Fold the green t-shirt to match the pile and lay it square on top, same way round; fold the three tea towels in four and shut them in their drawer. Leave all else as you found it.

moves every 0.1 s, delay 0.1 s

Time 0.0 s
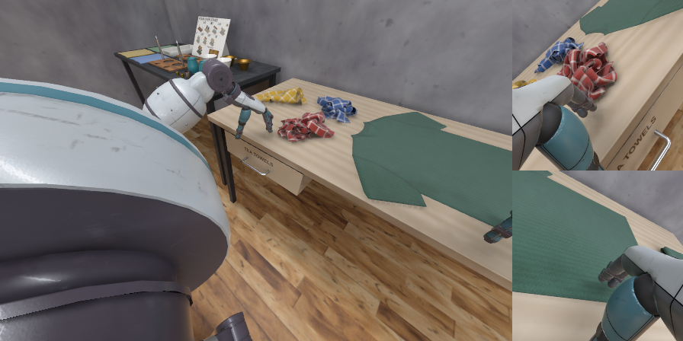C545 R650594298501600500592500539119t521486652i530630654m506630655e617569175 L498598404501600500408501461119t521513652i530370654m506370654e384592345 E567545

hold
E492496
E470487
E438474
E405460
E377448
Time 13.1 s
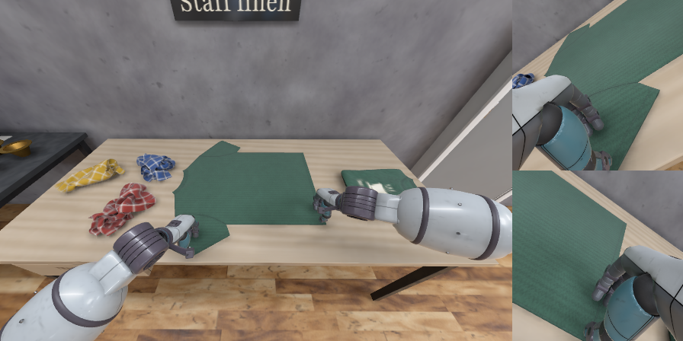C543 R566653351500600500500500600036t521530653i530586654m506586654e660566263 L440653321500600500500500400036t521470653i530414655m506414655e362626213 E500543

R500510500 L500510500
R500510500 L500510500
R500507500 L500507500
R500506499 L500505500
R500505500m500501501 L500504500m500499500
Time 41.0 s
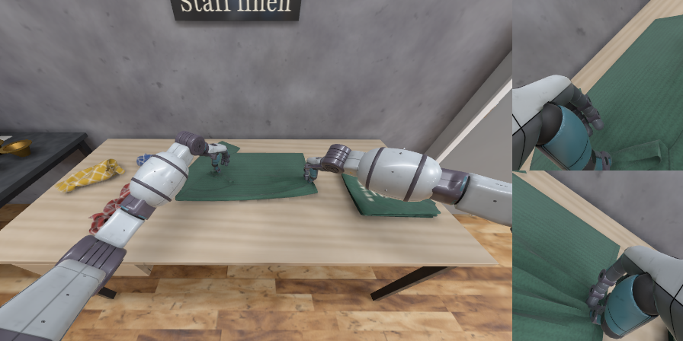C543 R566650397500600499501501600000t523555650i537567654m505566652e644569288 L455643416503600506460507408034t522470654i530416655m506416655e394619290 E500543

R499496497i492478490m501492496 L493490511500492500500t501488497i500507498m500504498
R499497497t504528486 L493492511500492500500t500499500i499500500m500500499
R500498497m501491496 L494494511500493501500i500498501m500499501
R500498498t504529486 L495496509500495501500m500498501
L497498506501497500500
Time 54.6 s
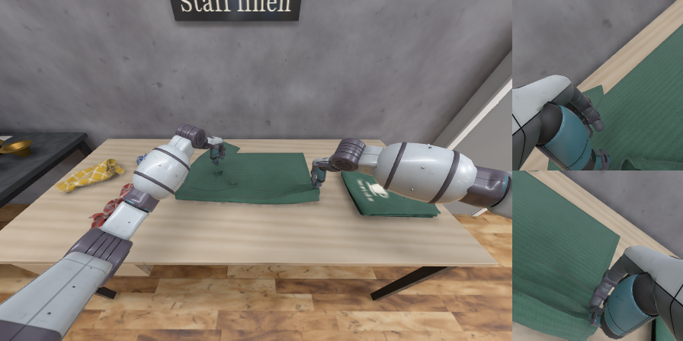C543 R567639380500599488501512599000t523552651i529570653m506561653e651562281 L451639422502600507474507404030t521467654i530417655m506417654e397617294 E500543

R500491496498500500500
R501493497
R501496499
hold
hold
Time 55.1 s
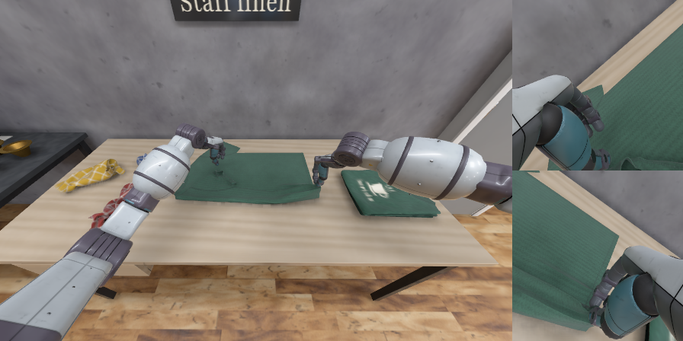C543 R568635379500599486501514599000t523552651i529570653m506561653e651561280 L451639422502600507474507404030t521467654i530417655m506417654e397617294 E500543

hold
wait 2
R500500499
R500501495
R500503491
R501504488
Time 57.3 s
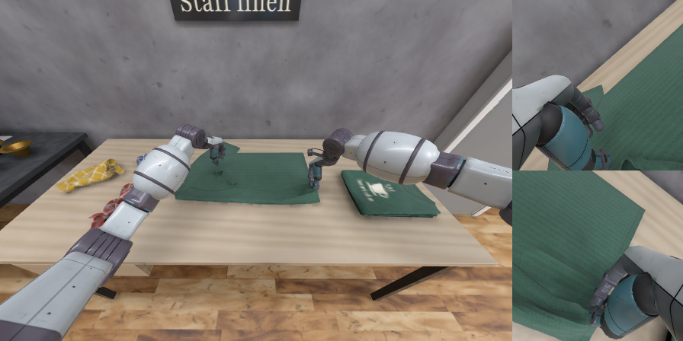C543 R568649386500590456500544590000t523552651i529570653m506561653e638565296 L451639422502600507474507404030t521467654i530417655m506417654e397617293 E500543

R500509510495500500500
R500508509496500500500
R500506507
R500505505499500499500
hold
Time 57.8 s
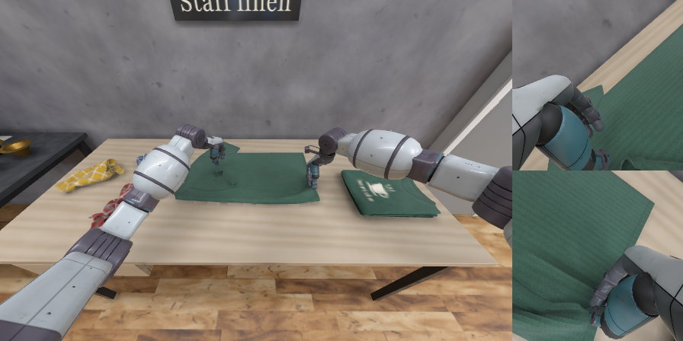C543 R568653390500587450500550587000t523552651i529570653m506561653e632568301 L451639422502600507474507404030t521467654i530417655m506417654e396617293 E500543

R500501501500500500500
hold
hold
R501499500501500500500
R501499500502500500500t500505499i500496499m500501500
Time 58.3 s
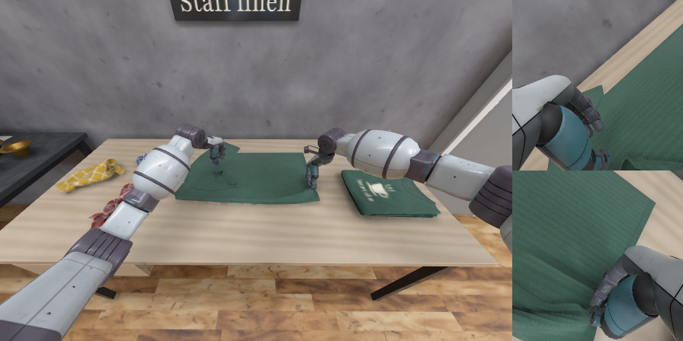C543 R568653390500587450500550587000t523552651i529570653m506561653e632568301 L451639422502600507474507404030t521467654i530417655m506417654e397617293 E500543

R502499500504500500500t499495501i500502501m500509501
R502498500506500500500t499493502i500501501m500510501
R501498500507500500500t499489502i500505501m500512501
R501498501507500500500t499488502i500507501m500511501
R501497500506500500500t500489500i500510500m500511500
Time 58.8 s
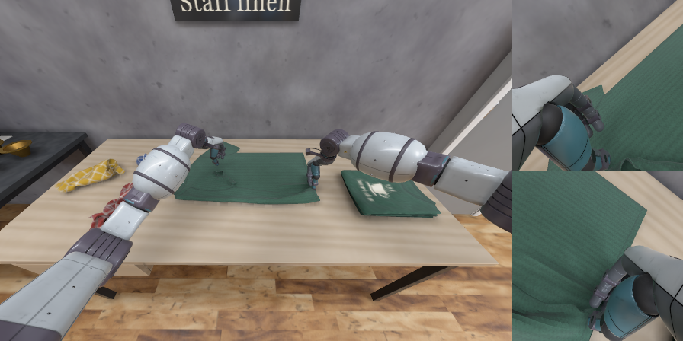C543 R569653391500592460500540592014t521541653i529575655m506575654e636567297 L451639422502600507474507404030t521467654i530417655m506417654e396617294 E500543

R500496500506500500500
R500495501507500500500t500496500
R500495500507500500500
R500493500507500500500
R499492501507500500500
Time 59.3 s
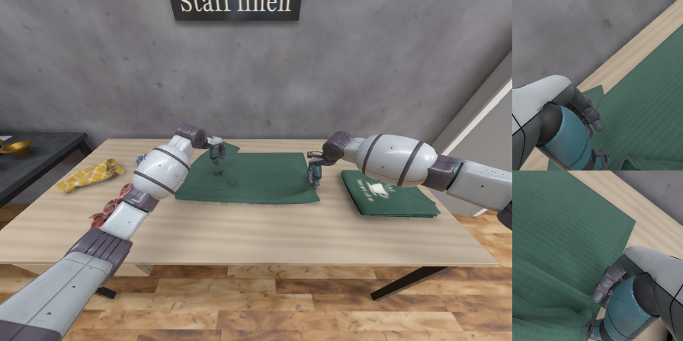C543 R569650392500596472500528596028t521533653i529582654m506582654e640566293 L451639422502600507474507404030t521467654i530417655m506417654e396617293 E500543

R500491502507500500500
R500491502507500500500
R500490501507500500500
R500489502507500500500e507495493
R500489503506500500500e505494495
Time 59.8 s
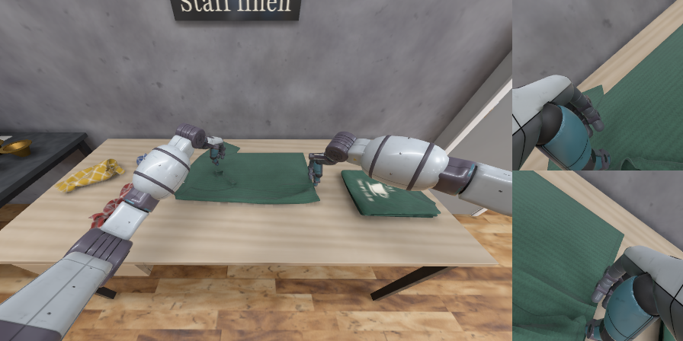C543 R569645393500599485500515599029t521533654i529582654m506582654e644565289 L451639422502600507474507404030t521467654i530417655m506417654e396617293 E500543

R500489505506500501500
R500489507506500500500
R500490508506500500500
R500489508506500500500
R501490508505500500500
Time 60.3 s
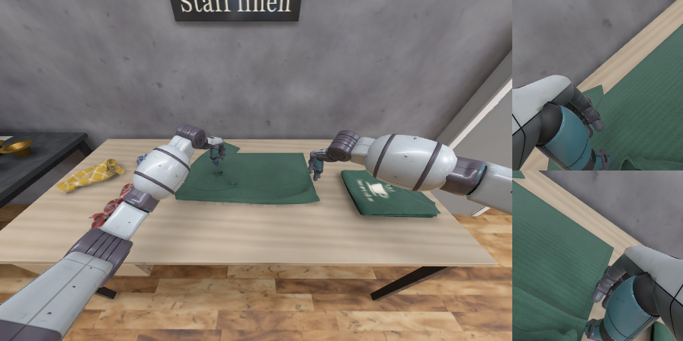C543 R569639398500600496500504600029t521533654i529582654m506582654e645564287 L451639423502600507474507404030t521467654i530417655m506417654e397617293 E500543

R500493506504500500500
R500495505
R500498502501500500500
R500499501
hold
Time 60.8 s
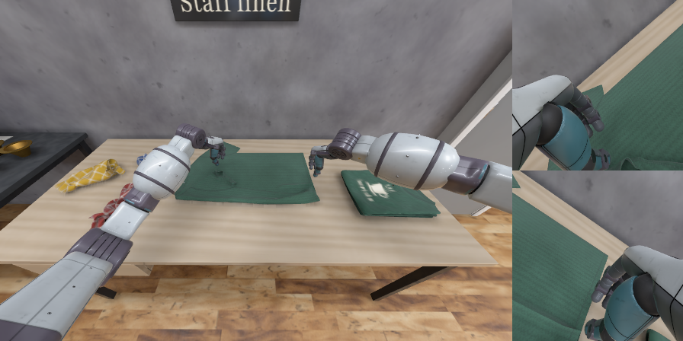C543 R569637400500600500500500600029t521533654i529582654m506582654e645564287 L451639423502600507474507404030t521467654i530417655m506417654e397617294 E500543

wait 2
R499501500500501501500
R499502499499502503500
R498502497498504505500
R497503496497505507500
R495505495497507508500
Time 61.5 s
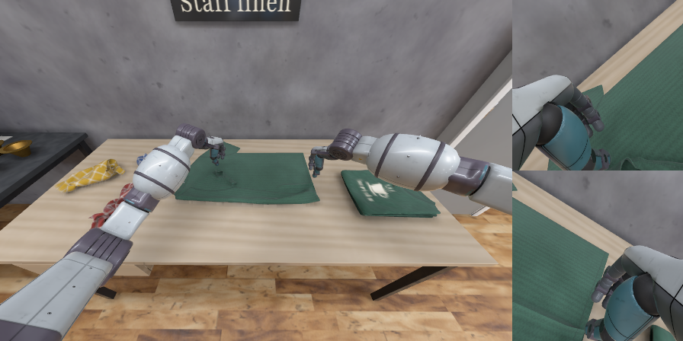C543 R567637399493600497505503600029t521533654i529582654m506582654e646564287 L451639423502600507474507404030t521467654i530417655m506417654e397617294 E500543

R495505495496508510500e502501498
R493505494495510512500e502501497
R493504494494512514500e502503496
R492505493493513516500e502504496
R492505492492515517500
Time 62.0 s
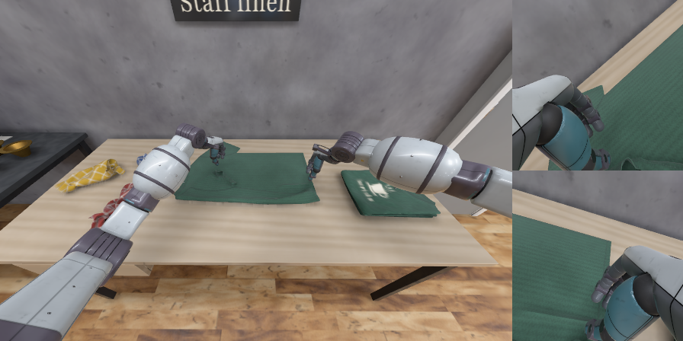C543 R563640395469595491522516596029t521533654i529582654m506582654e647566285 L451639422502600507474507404030t521467654i530417655m506417654e397617294 E500543

R492504492491517518500
R492503493490518520500
R492502494488520521500
R493501494487522522500e504504493
R494500495486523523500e504503492
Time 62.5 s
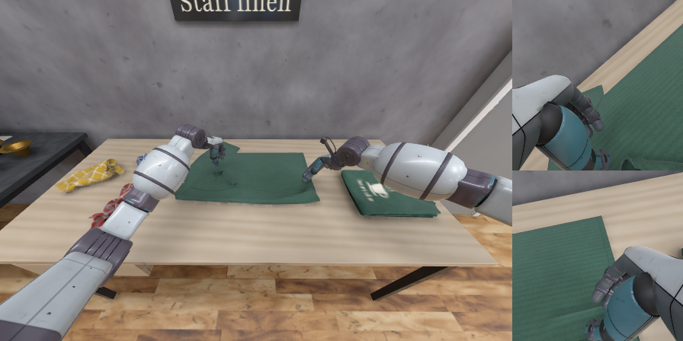C543 R557640391433574492542547578029t521533654i529582654m506582654e649569281 L451639422502600507474507404030t521467654i530417655m506417654e396617293 E500543

R495499496485524523500
R496497498483526524500
R499498498481527525500
R502496500480528525500
R504496501479529525500
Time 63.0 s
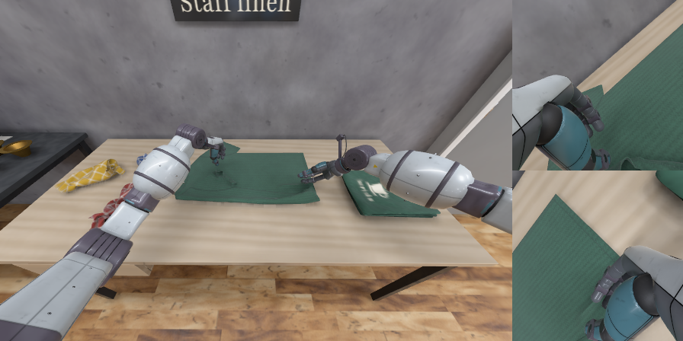C543 R554638391408537514540585533029t521533654i529582654m506582654e651574275 L451639422502600507474507404030t521467654i530417655m506417654e397617293 E500543

R506496502477530526500
R509497502475530527500
R512496504474530528500
R515498504473530528500
R517499504472531528500
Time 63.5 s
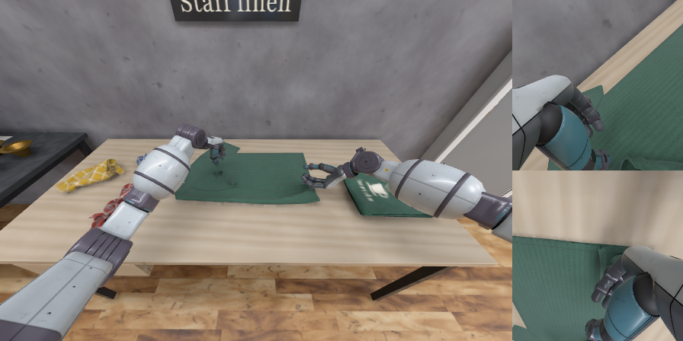C543 R560635395418508556494597477029t521533654i529582654m506582654e653577269 L451639423502600507474507404030t521467654i530417655m506417654e397617293 E500543

R518499503470530528500
R520500502469529529500
R522501501469529530500
R523502500469528531500
R517496507474526530500
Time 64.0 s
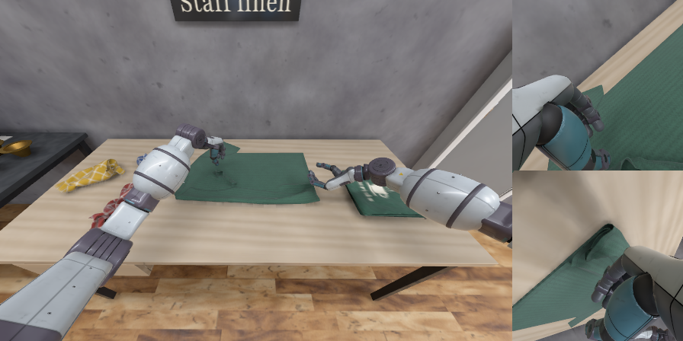C543 R572635397454516587428551453029t521533654i529582654m506582654e656579262 L451639423502600507474507404030t521467654i530417655m506417654e397617294 E500543

R499480528488523526500e495509504
R483466545500521520500e488512517
R480463550504522516500e485512522
R484466546504522515500e485511521
R488470539502522515500e484510520
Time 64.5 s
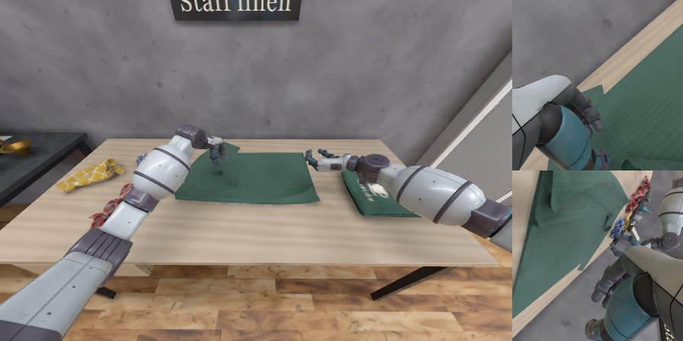C543 R569619418487512598402513486029t521533654i529582654m506582654e651583269 L451639422502600507474507404030t521467654i530417655m506417654e397617293 E500543

R492475534499522513500
R493481530497521512500
R492488525495520511500e482512519
R492492520493519510500e483510519
R492496515492517509500e483507519
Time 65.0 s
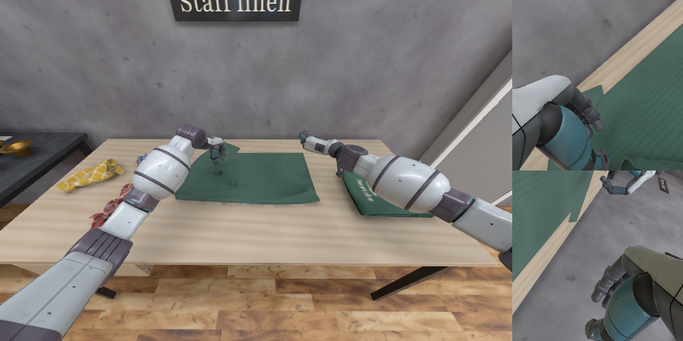C543 R567611433521522595403491524029t521533654i529582654m506582654e642586280 L451639422502600507474507404030t521467654i530417655m506417654e397617293 E500543

R491500511490516508500e483506518
R492502507489516508500e483505517
R500508503485517514500e486505513
R509512499483520521500e490505508
R515515496481522526500
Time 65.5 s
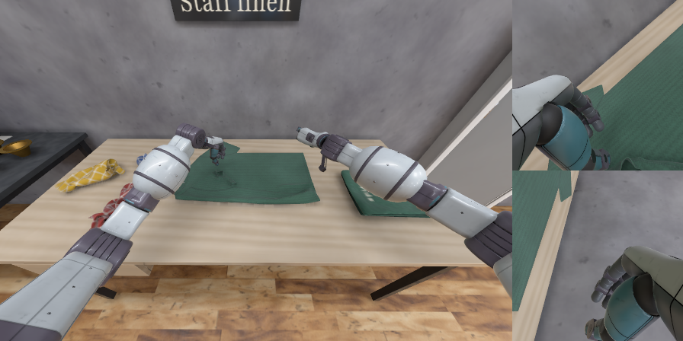C543 R567615436539552576420478556029t521533654i529582654m506582654e635589288 L451639422502600507474507404030t521467654i530417655m506417654e397617293 E500543

R517518493481522527500
R514519491482522525500
R510518488483521523500e495504503
R507515487484519521500
R506513487485517519500
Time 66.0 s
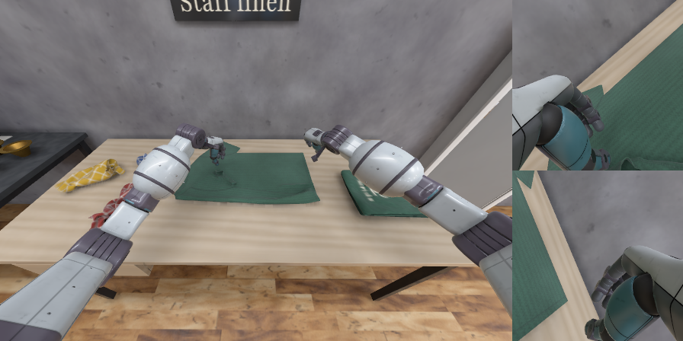C543 R574626429528588538461474588029t521533654i529582654m506582654e632592289 L451639422502600507474507404030t521467654i530417655m506417654e397617293 E500543

R503512486486516517500
R501510487487514514500
R499508488488512512500
R499506489490511511500
R499505490492509509500
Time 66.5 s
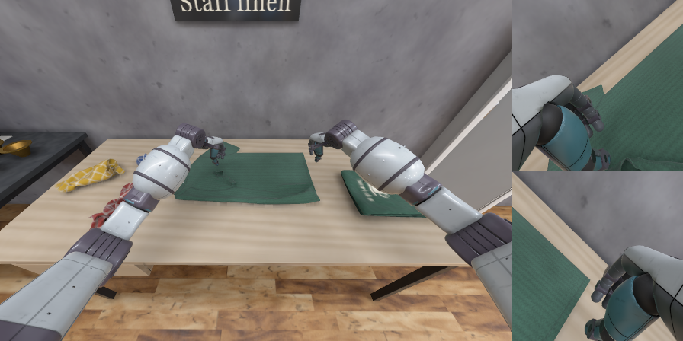C543 R573632421509599512490489599029t521533654i529582654m506582654e630594289 L451639422502600507474507404030t521467654i530417655m506417654e397617293 E500543

R499504492493507507500
R499503494494506505500e499498502
R499502496496504503500
R499500498498502502500
hold
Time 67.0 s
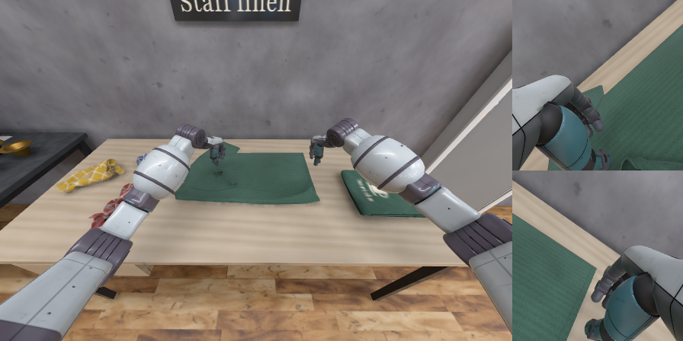C543 R572634417500600502500498600029t521533654i529582654m506582654e630595290 L451639422502600507474507404030t521467654i530417655m506417654e397617293 E500543

hold
hold
B508501500
B522503500
B537505500
B548507500
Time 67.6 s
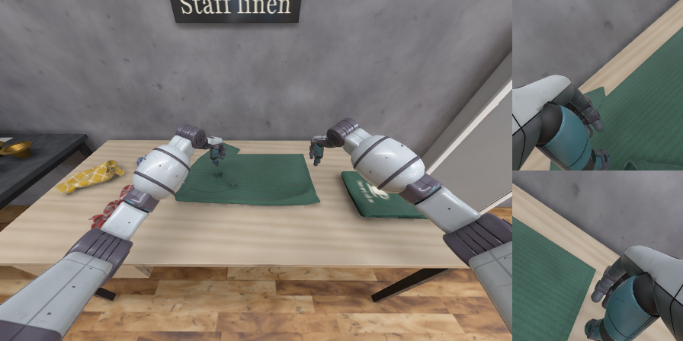C542 R572633418500600503500497600029t521533654i529582654m506582654e629595294 L451638423502600508474508404030t521467654i530417655m506417654e396617298 E500543

B555508500
R499502502499500500500 B554508499
B547506499
B535505500
B519503500
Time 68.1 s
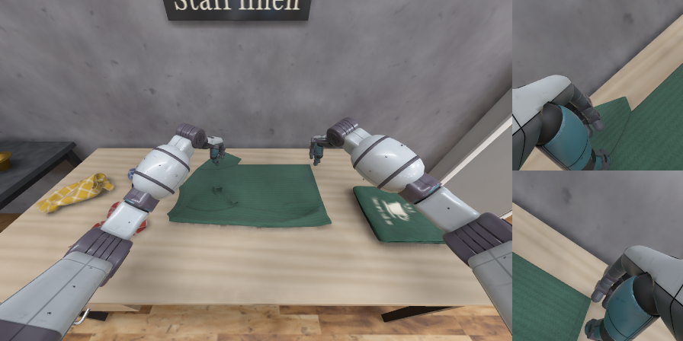C543 R572635417500600501500499600029t521533654i529582654m506582654e629594290 L451640422502600507474507404030t521467654i530417655m506417654e397617294 E500543

hold
hold
R501496496
hold
hold
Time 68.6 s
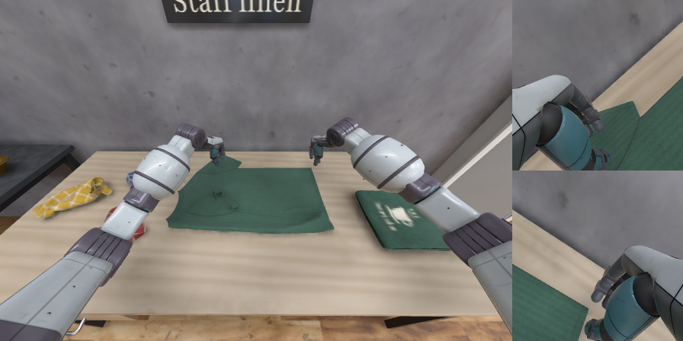C542 R572633418500600502500498600029t521533654i529582654m506582654e629595291 L451638423502600507474508404030t521467654i530417655m506417654e396617295 E500543

hold
hold
hold
hold
hold
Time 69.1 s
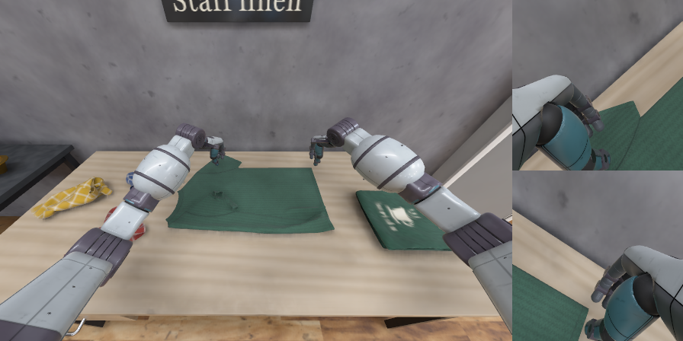C543 R572634417500600502500498600029t521533654i529582654m506582654e629595290 L451639423502600507474507404030t521467654i530417655m506417654e397617294 E500543

R500502502t500503499i500498500m500497500 L499501506t500496500i500504500m500503500
R500503503t500505499i500499500m499500500 L498501511499501500500t500494499i500503499m500501500
R500505505t501510498i500496499m500499499 L498501516499502500500t501482495i500511497m500505498
R500507506t500501500i500498500m500499500 L497502520499503501500t500499500i500501500m500502500
R500509506t500501500 L497503523499503501500t500495499i500504500m500503500
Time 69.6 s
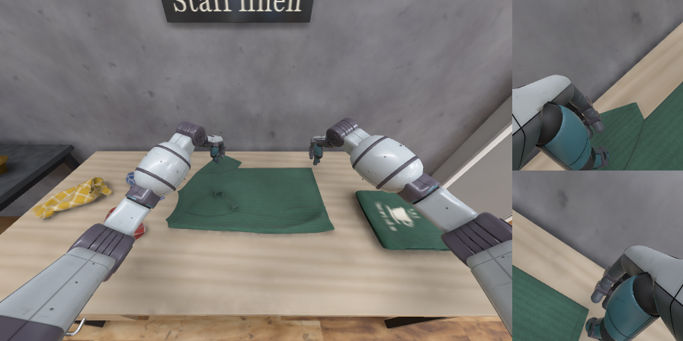C543 R572636419500600502500498600020t522540652i529580654m506581654e628595291 L450640428502600506472506404013t522456651i530424653m506420653e400614298 E500543

R500509506t501506499i500495499m500497500 L497504524499503500500t499508502i500496501m500499501
R500511506t500498501i500500501m500499501 L497506524499503500500m500500501
R500511506i500501501 L496507524500502501500
R499512506 L497507522500502501500
R500512505 L497508521500503501500
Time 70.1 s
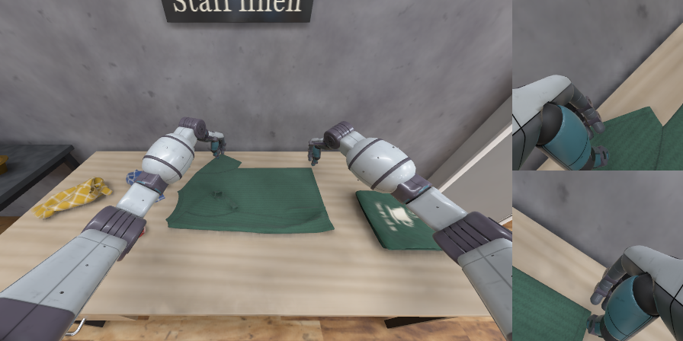C543 R572641422500600501500499600020t522538653i529579655m506579655e625597292 L449643440501600503467503406022t521463653i530421654m506421655e407606308 E500543

R500512505t500499500 L498509521499503501500
R500513505 L498509521499503500500
R499515505 L499510520500503500500
R499515505 L498512519
R499514504 L499514516501502501500
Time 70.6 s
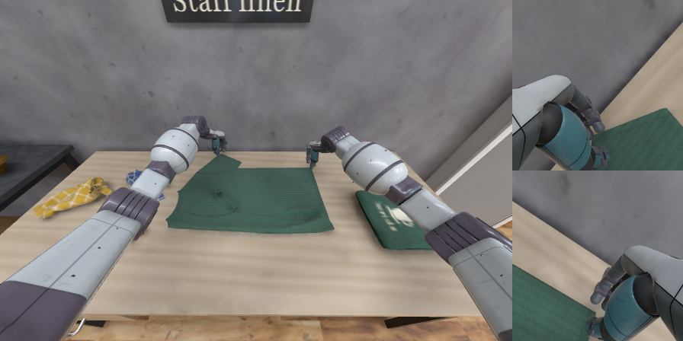C543 R572648425500600501500499600022t521537653i529579655m506579655e622600293 L448648451501600501462501408022t521463653i530421654m506421655e417597317 E500543

R500512503 L499512514
R500510502 L499510510501501500500
R500506502 L499507507
R500503501
R500501500
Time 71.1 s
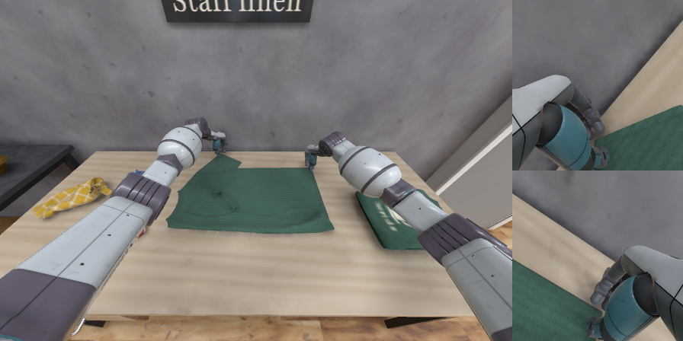C543 R572653426500600502500498600022t521537653i529579655m506579655e620601294 L447654457501600501460502409022t521463653i530421654m506421655e423592321 E500543

hold
hold
R500500500 L500501500
R500503500 L500504499
R500507500 L499507499
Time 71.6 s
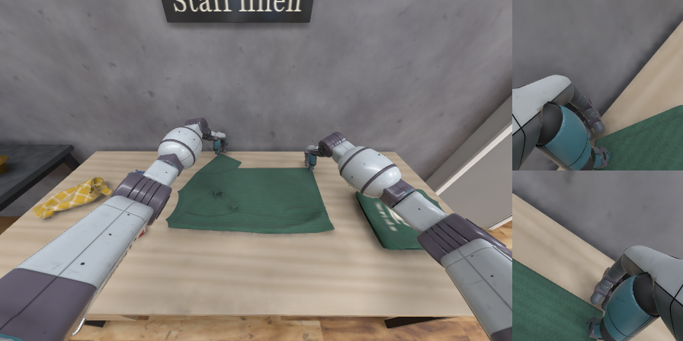C543 R572654426500600502500498600022t521537653i529579655m506579655e620601293 L447654457501600502460502408022t521463653i530421654m506421655e423593321 E500543

R500509500 L499508499
R499508501 L500507500
R499506500 L500506500
R500505500 L500504500
Rm500500499 L501505501m500500499
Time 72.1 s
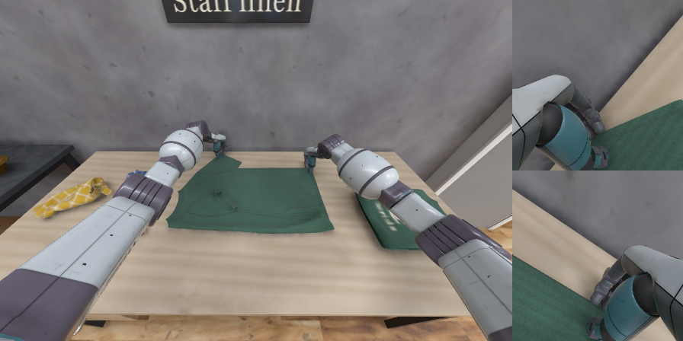C542 R572656427500600502500498600022t521537653i529579655m506579655e619602294 L447657457501600502460502408022t521463653i530421654m506421655e424593322 E500543

hold
hold
R500504501 L500504500
Rt502500500 Lt501497500i500501500m500501500
Rt501501500i500498499 L500504500500501500500t502490498i500505499m500503499
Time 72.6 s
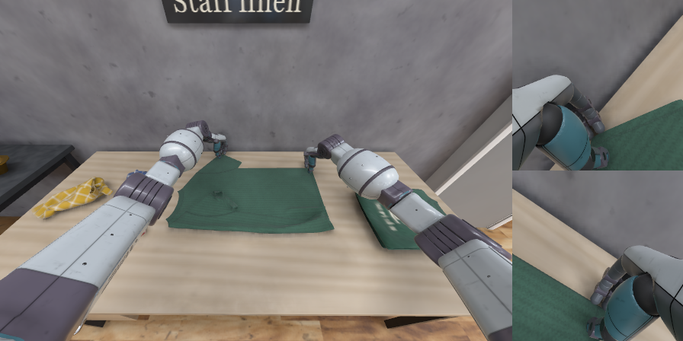C543 R572656427500600501500499600022t521537653i529579655m506579654e619602294 L447657457501600502460502408022t521463653i530421654m506421654e424593322 E500543

R500503500t501504499i500496499 L500504500t502483495i500510497m500505498
R500503499t502512497i500491498m500497499 L500504500t502479493i499513496m500507498
R500503498t503520494i500487496m500494498 L499503499
R500503498t502520494i500488496m500494498 Lt501491497m500504499
R500502498i500492497m500495499 L499502498i500507498
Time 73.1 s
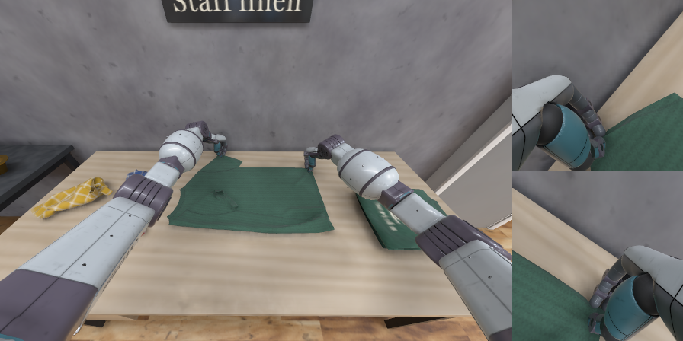C543 R572657426500600502500498600000t523550649i529568652m506575652e620603293 L447657456501600502459502409000t522447649i529429652m506428652e423594321 E500543

R500502498i500493498 L499503498t502491498i500509498m500503500
Rt502507498i500493498m500497500 L498503498t502491497
R500503498t502508497m500497499 L498504497t502490497i500510497m500503500
R500504498t502509497i500491497m500497499 Lt502489496i500511496m500503499
R500504498t502510497i499490497 L499505498m500503499
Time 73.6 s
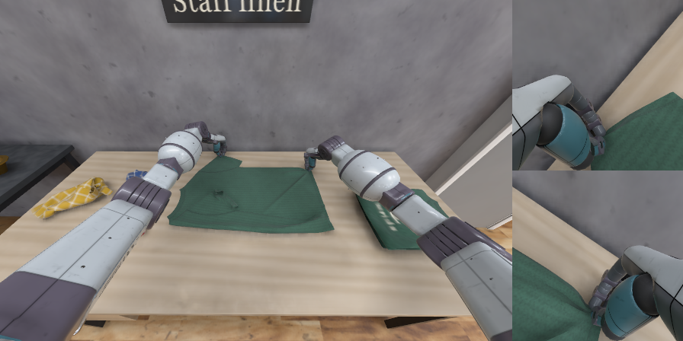C543 R572657425500600502500498600000t522555649i530568652m506569651e620603292 L446657456501600502459503409000t522446649i530429653m506431652e422595320 E500543

R500504498m500498500 L499505498t501488496i500512496
Rt502510496i499489496m500498500 L499505498
Rt503511496m500498500 Lm501502500
L500505499t501488495i499513495m501503499
R500504499i500488496 Lm500503499
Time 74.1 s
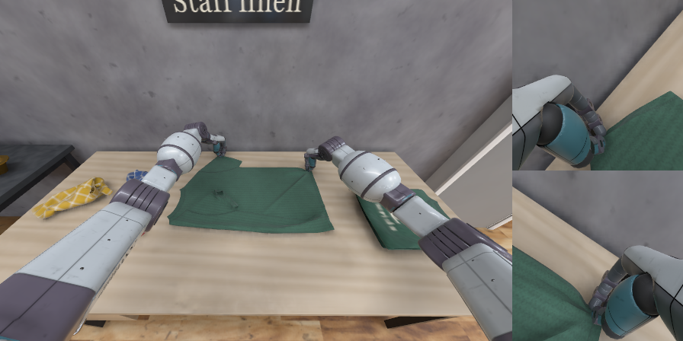C543 R572657425500600502500498600000t521556649i529567653m506567651e621603292 L446657455501600503459503409000t522445650i530429654m506433652e421596319 E500543

Rm500498500
Rt503512496
Ri499488495
Rt503513495i499487495m500498499 L500504500
hold
Li500514495
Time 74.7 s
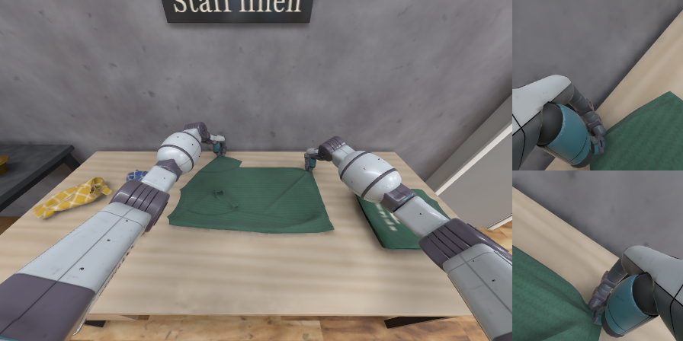C543 R572657424500600502500498600000t521555650i530567654m506565651e621603292 L446657455501600502459503409000t522445650i530429654m506433652e421596319 E500543

R501503500 L500500499
R500501500 L500495498
R500498499 L500488497t502487495
R500495498 L500482496m501503499
R501492497501500500500t503513495m501498500 L500480494t502489496
R500491497 L500479492500499499500
